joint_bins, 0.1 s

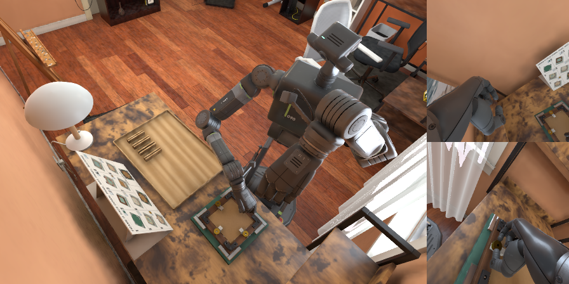R joints 38 29 -56 104 57 -65 -19, 394 -21 56, 0 0 -100, 28 96 0, 10, tips 17 29 107, 18 64 108, 6 44 67, -9 40 60, -21 40 54. L joints 121 -1 -56 33 65 -98 18, 580 35 621, 0 0 -100, -97 25 0, 6, tips 17 -32 106, 18 -62 108, 6 -43 74, -10 -41 66, -22 -39 59. Torso joints 320. Base. Camera 893 35 1145, -53 -27 -81, -56 82 8

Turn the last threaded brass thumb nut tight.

117 122 132 138 90 116 172 0 128 128 128 128 128 128 128 128 127 128 128 128 128 129 127 128 128 128 128 128 128 128 15 128 128 128 128 128 128 128 128 128 128 128 128 128 128 128 128 128 128 128
